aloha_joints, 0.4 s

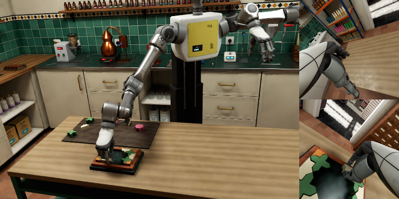R joints 12 43 14 69 26 -59 20, 551 -753 888, 0 0 -100, 79 -62 0, 6, tips 16 35 134, 18 65 136, 7 48 68, -11 47 60. L joints 89 49 -67 131 64 -97 98, 564 46 1263, 0 0 -100, -100 0 0, 104, tips 9 10 133, 25 -112 135, 6 -113 135, -11 -113 131. Torso joints 856. Base. Camera 1588 -875 1631, -87 29 -40, 34 94 -7
[1.547, 0.863, -1.170, 2.295, 1.124, -1.688, 1.716, 1.00, 0.009, 0.010, 0.133, 0.025, -0.112, 0.135, 0.006, -0.113, 0.135, -0.011, -0.113, 0.131, 0.206, 0.753, 0.247, 1.198, 0.451, -1.022, 0.349, 0.06, 0.016, 0.035, 0.134, 0.018, 0.065, 0.136, 0.007, 0.048, 0.068, -0.011, 0.047, 0.060, 0.856, 0.000, 0.000, 0.000]

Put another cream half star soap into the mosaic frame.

[1.547, 0.862, -1.170, 2.294, 1.124, -1.688, 1.716, 1.00, 0.009, 0.010, 0.133, 0.025, -0.112, 0.135, 0.006, -0.113, 0.135, -0.011, -0.113, 0.131, 0.208, 0.752, 0.245, 1.194, 0.453, -1.020, 0.347, 0.07, 0.016, 0.034, 0.134, 0.018, 0.067, 0.136, 0.007, 0.048, 0.068, -0.011, 0.047, 0.060, 0.856, 0.000, 0.000, 0.000]
